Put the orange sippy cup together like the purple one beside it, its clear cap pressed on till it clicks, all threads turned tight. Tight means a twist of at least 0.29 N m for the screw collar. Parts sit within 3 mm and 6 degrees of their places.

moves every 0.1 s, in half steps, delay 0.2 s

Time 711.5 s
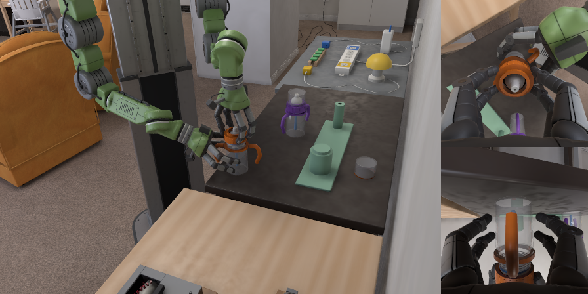C532 R502663493588545485517500598074t518455647i518545646m482545646r482455646e389619550 L503643493500600500436500577050t519533646i518467646m482467646r482533646e493602566

L498510501
L500510503
L500508503
hold
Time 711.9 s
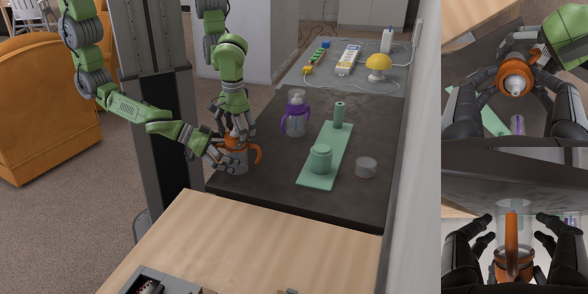C532 R502663493588545485517500598074t518455647i518545646m482545646r482455646e389619550 L503645493500600500437500577050t519533646i518467646m482467646r482534646e493603566

hold
L498504501
hold
Rt500503500i500497500m500497500r500503500
Rt500508500i500495500m500495500r500505500
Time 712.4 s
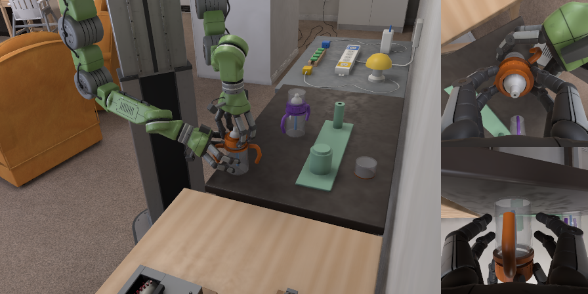C532 R502663493588545485517500598074t518455647i518545646m482545646r482455646e389619550 L504646493500600500436500577050t519533646i518467646m482467646r482533646e493604566

Rt500510500i500495500m500495500r500505500
Rt500505500i500495500m500495500r500505500
Rt500499500i500495500m500495500r500505500
Rt500501500i500499500m500499500r500501500
Rt500507499i500493499m500493499r500508499
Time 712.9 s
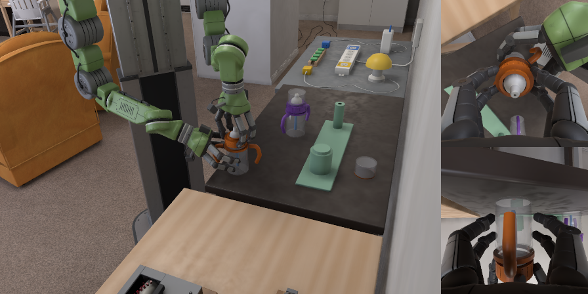C532 R502663493588545484518500598063t518461647i518540647m482540647r482460647e389619550 L504646493500600500436500577050t519533646i518467646m482467646r482533646e493604566

Rt500513498i500485498m500485498r500516498
Rt500517497i500479496m500480496r500522496 L498504501500504500500
Rt500516497i500481496 L498504501500526500500
L498504501500552500500
L498504501500576500500
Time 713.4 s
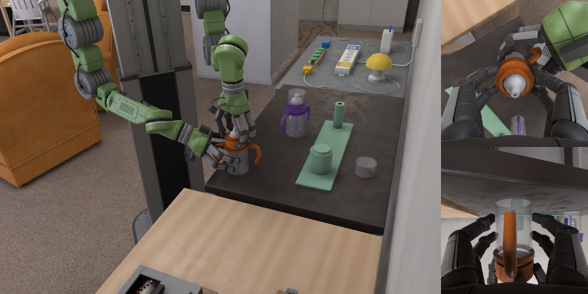C532 R502663493588545485517500598058t518462646i518536646m482536646r482461646e389619550 L503646493500600500439500579050t519533646i518467646m482467646r482533646e493604566

L500504503500596500500
L500504503500604500500i501520496m501519496r501479496
L498504501500606500500
Re497500503 L498502501500606500500e500478506
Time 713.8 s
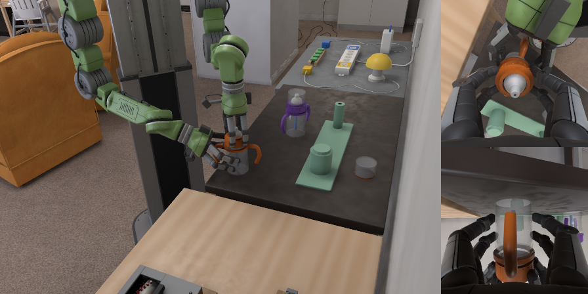C532 R502663493588545484518500598058t519462646i518536646m482536646r482462646e389619550 L504646493500600500495500600050t519533646i518467646m482467646r482533646e493602567

L498502501500606500500
L498504501500608500500
L498502501500608500500i501520496m501519496r501479495
L498502501500606500500
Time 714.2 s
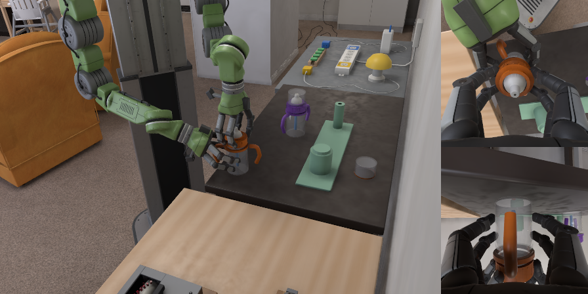C532 R502663493588545484518500598058t519462646i518536646m482536646r482462646e389619550 L503646493500600500567500575050t519533646i518467646m482467646r482534646e493597568

L498502501500606500500
L498502501500606500500i501520495m501519495r501479495
L498502501500606500500i501520495m501519495r501479495
L498502501500606500500i501520495m501520495r501479495
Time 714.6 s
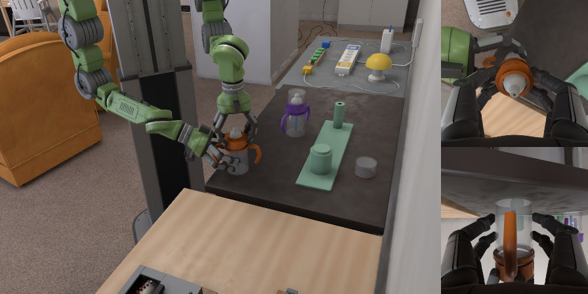C532 R502663493588545484518500598058t519462646i518536646m482536646r482462646e389619550 L503646493500600500600500505050t519533646i518467646m482467646r482534646e493594568

L498502501498608501500i501520495m501519495r501479495
L498502501498608501500i501520495m501519495r501479495e500498503
L498502501500606500500i501520495m501519495r501479495
Re500500500 L498502501500606500500i501520496m501519496r501479495e500506500
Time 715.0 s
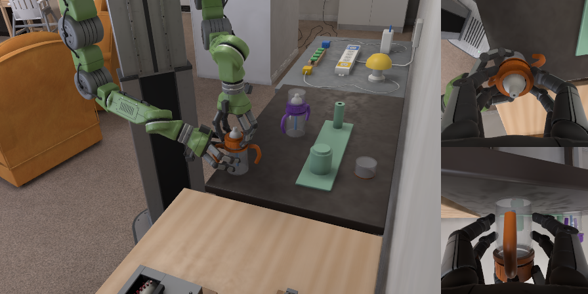C532 R502663493588545484518500598058t519462646i518536646m482536646r482462646e389619550 L503646493500600500574500433050t519533646i518467646m482467646r482533646e493591569

L498502501500606500500i501520496m501520496r501479495
L498502501500606500500i501520495m501520495r501479495e500502500
L498502501500606500500i501520495m501520495r501480495
Re500500500 L498500501500606500500i501520495m501520495r501480495e500504500
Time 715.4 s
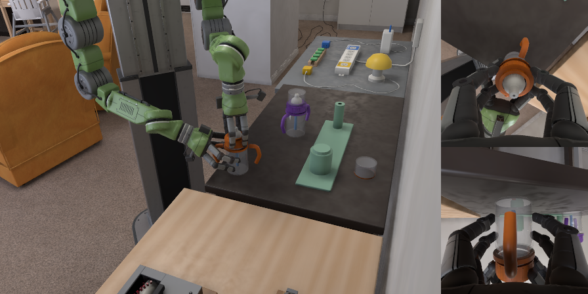C532 R502663493588545484518500598058t519462646i518536646m482536646r482462646e389619550 L504646493500600500505500400050t519533646i518467646m482467646r482533646e493591569

L498500501500606500500i501520495m501520495r501480495
Re500498500 L498500501500606500500i501520495m501520495r501480495e500504500
L498500501498606501500i501520495m501520495r501480495
L498500501498604501500i501520495m501520495r501480495e500500500
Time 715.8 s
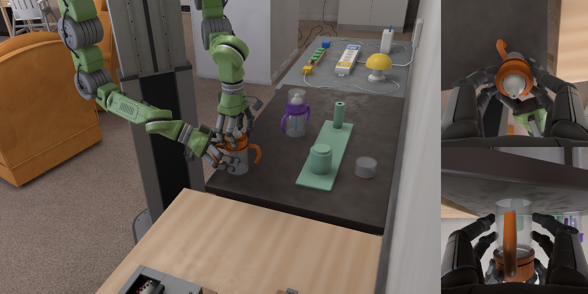C532 R502663493588545484518500598058t519462646i518536646m482536646r482462646e389619551 L503646493501600500432501426050t519533646i518467646m482467646r482533646e493591568

L498500501500602500500i502520495m501520495r501480495
L498500501500586500500i502520495m502520495r502480495
Re500498500 L498500501500566500500i502520495m502520495r502480495e500508500
L498500501500536500500i502520495m502520495r502480495
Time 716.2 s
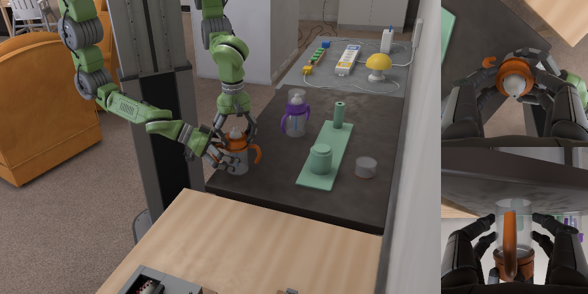C532 R502663493588545484518500598058t519462646i518536646m482536646r482462646e389619551 L503646493500600500400500493050t519532646i518467646m482467646r482533646e492591569

L498500501500512500500i502520495m502520495r502480495
Li502520495m502520495r502480495
Li502520495m502520495r502480495
Lt499489498i501516497m501515497r501484497
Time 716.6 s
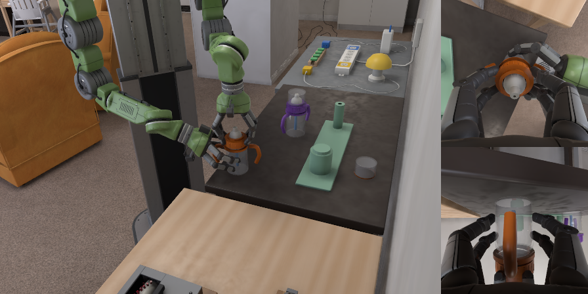C532 R502663493588545484518500598058t519462646i518536646m482536646r482462646e389619551 L503646493501600500401501516051t519533646i518466647m482466646r482534646e492592569

Lt500496499i500505499m500505499r500495499
Lt500501500i500499500m500499500r500501500
Lt500501500i500499500m500499500r500501500
Lt500502500i500499500m500499500r500502500
Lt500502500i500498500m500498500r500502500
Lt500506500i500494500m500495500r500506500
Lt500507500i500493500m500492500r500507500
Li500495500m500495500r500505500
hold
L501498502500496500500
